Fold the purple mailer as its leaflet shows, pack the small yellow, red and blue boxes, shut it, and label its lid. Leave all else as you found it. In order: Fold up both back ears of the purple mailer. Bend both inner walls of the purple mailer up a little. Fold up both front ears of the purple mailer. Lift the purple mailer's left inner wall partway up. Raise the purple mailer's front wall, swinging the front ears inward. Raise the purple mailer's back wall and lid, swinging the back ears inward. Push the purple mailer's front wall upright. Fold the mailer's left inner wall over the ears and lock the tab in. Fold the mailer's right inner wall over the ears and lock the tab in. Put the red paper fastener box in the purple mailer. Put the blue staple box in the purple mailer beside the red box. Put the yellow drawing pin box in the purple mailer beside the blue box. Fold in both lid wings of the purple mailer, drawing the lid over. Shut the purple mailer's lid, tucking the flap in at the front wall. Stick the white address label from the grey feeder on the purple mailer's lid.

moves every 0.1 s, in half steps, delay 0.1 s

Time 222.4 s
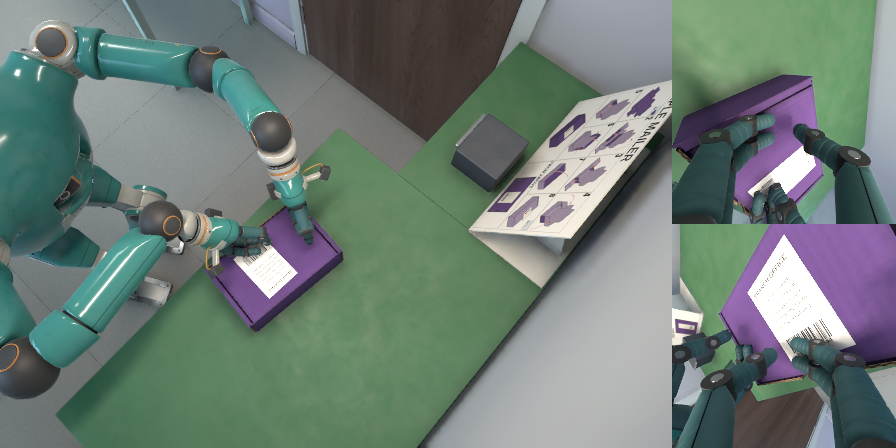C571 R455765334557582507419557489014t500484645i512515647m488516647e377712271 L476765338519582446526443422020t500519645i512482647m488482647e427749425

R525510486
R534510469m500503501
R544508455e499510494
R550508448i500504502e499510494
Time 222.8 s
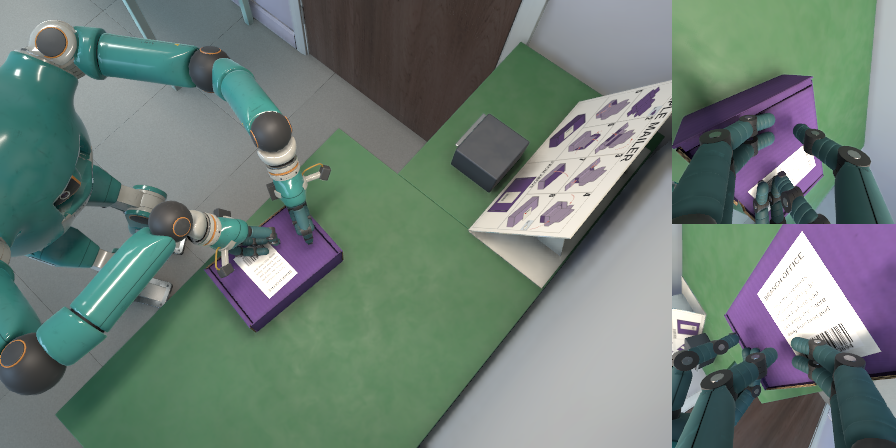C571 R460765331557582507419558490015t500484645i512516647m488516647e378714270 L476765338519582446526443422020t500519645i512482647m488482647e427749425

R548508447m500502501e499510494
R540510454
R529510460
R508510465
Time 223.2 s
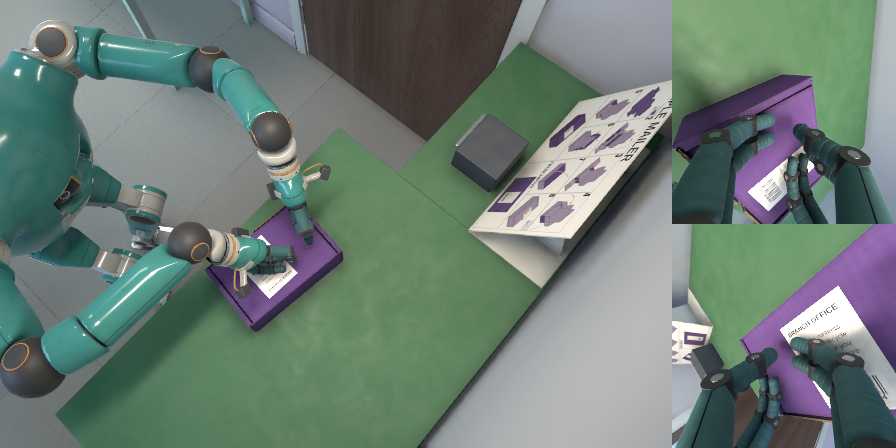C571 R468765322557582507419557490014t500484645i512515647m488516647e378715269 L476765338519582446526443422020t500519645i512482647m488482647e427749425

R486510465
R470510462m500503500
R464510461500500502500 Li500486503
R467508466
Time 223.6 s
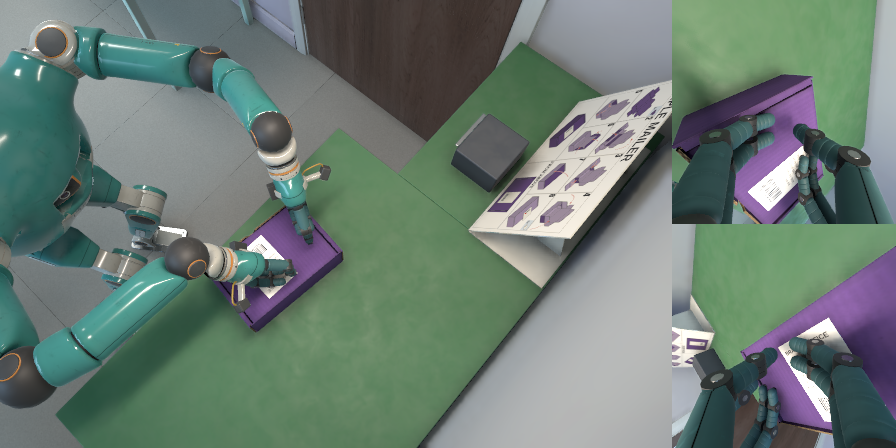C571 R464765315557582507419558490013t500484645i512513647m488514647e371716263 L476765338519582446526443422020t500519645i512482647m488482647e427749425

R474508475i500507501
R474508498i500508501
R473510518
R470510533i500508502
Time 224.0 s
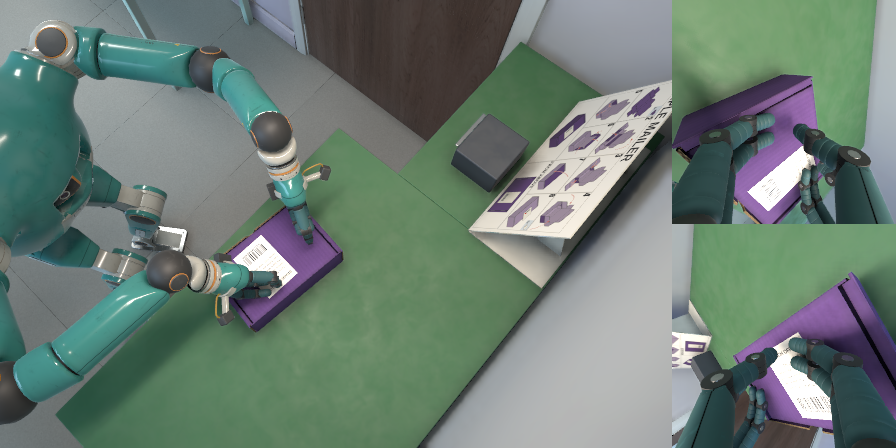C571 R458765313557582507419558490013t500484645i512514646m488514646e367716260 L476765338519582446526443422020t500519645i512482647m488482647e427749425

R470510535e497488504
R480508523i500508503m500504502
R492508509
Ri500508503
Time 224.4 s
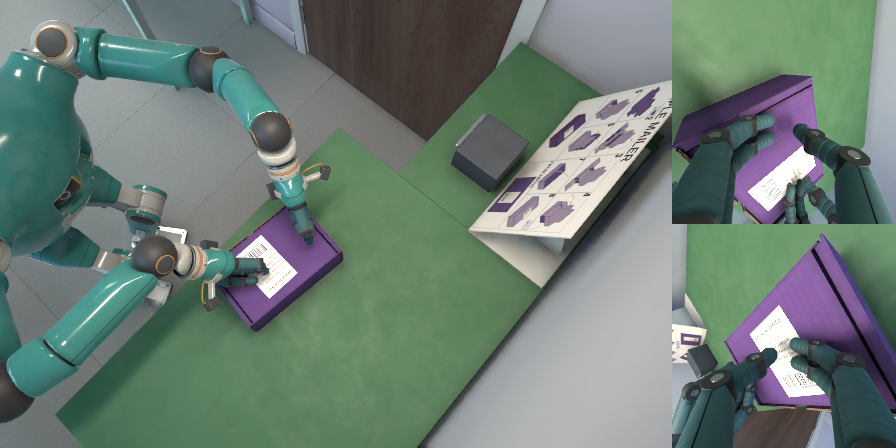C571 R452765318557582507419558489014t500484645i512515646m488515646e367714261 L476765338519582446526443422020t500519645i512482647m488482647e427749425

hold
R500506500i500508502m500504501 L502518502t500501500i500485503m500487503
R496484499 L502498502
R490460498t500497500i500512502m500507501 L501478506t500503500i500482503m500485502
R474450496500498500500i500505500m500503500 L499464516t500503500m500487501
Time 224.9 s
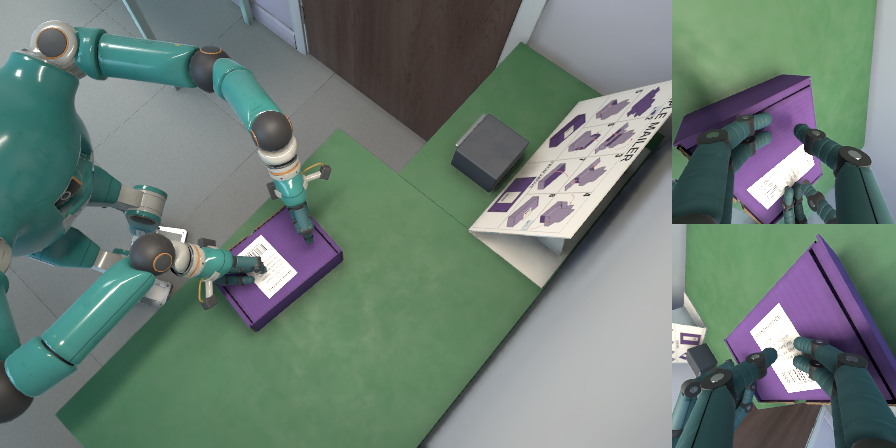C571 R451761318557582507419557489019t500484645i512522648m488519648e366712260 L477763338519583447527444422031t500520645i512472649m488472649e427747425

R458456495t500495500i500500499m500502499 L498458526t500505500i500495499m500498499
R452466496t500496500m500501499 L497464528500498500500i500507498m500506498
R452470496t500495500i500499499m500502499 L499474528t500505500i500508497m500506498
R450472493t500495500i500501499m500504500 L501478531
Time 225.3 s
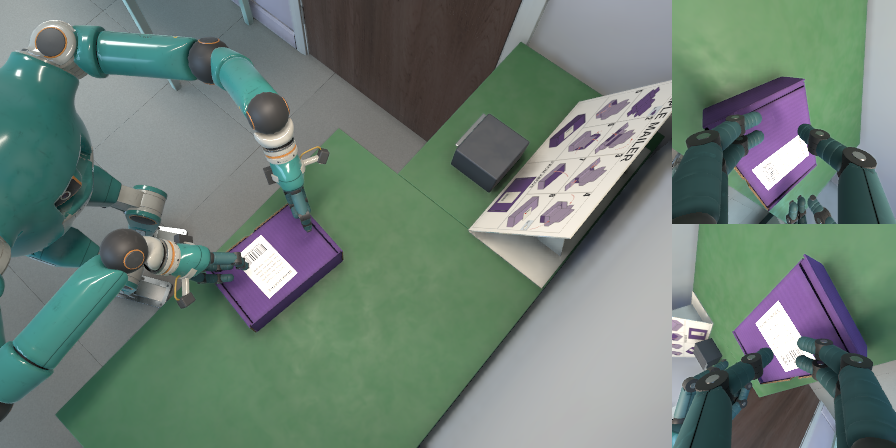C571 R441753317557582508419557489026t500478645i512522647m488521647e358710257 L476755344519583447528444422036t500525646i512471648m488473647e428744429

R450472493t500496500i500502499 L501478531t500505500i500500499m500499499
R450472495t500495500i500505500m500505500 L499476530i500499500
R452474496e464490488 L499476528t500504500i500497500m500496500
R452474494t500495500i500506500m500506500e463490490 L501478531t500503500i500497500
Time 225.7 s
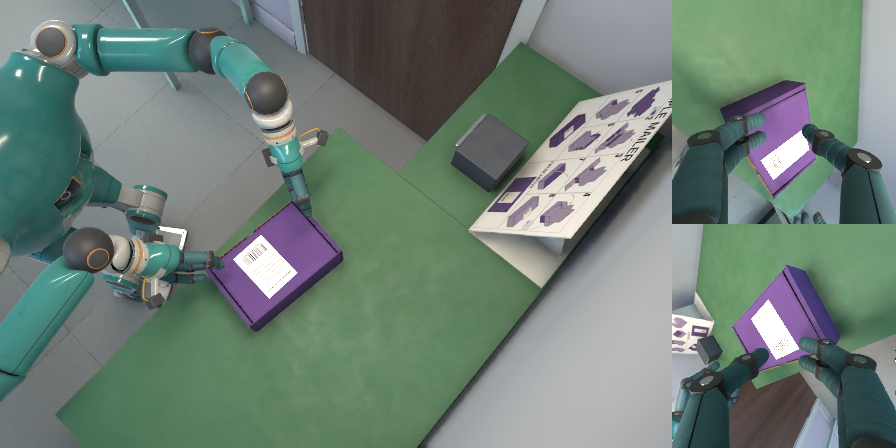C571 R430747316557582508419557489036t500473645i512526647m488526647e350709254 L476750351519583447528444422041t500530646i512472647m488472646e428741433

R454474494i500504500m500504500 L501478529t500503500i500496500m500496500
R464480496t500496500i500504500m500504500 L500484522
R476486498 L500490514
R488492498 L501496506t500501500
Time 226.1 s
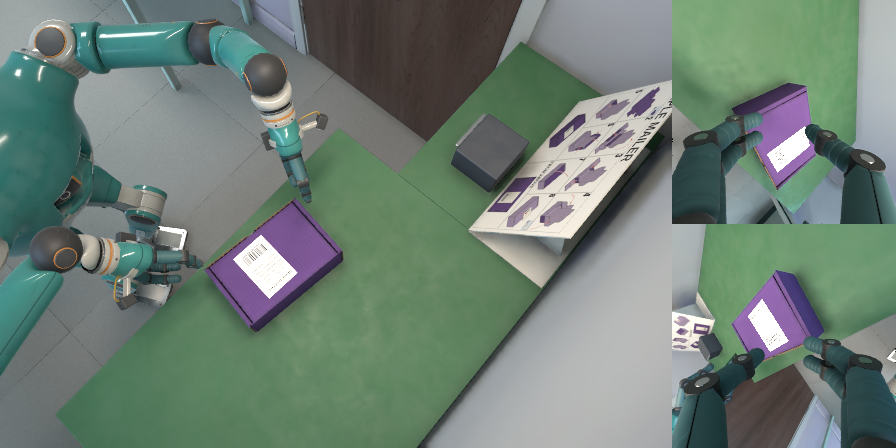C571 R422742315557582508419557489044t500469645i512530647m488530647e344708252 L476746356519583447528444422047t500532646i512468647m488468647e428740437

R496498499e503508496 L500498502
hold
hold
hold
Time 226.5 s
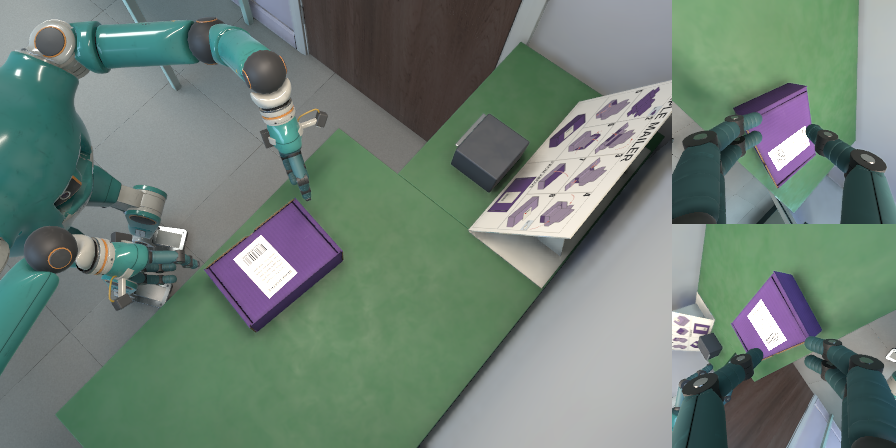C571 R422742315556582508419557489045t500468645i512531647m488531647e345709252 L476746356519583447528444422048t500533646i512468647m488468647e428740437

hold
hold
hold
hold
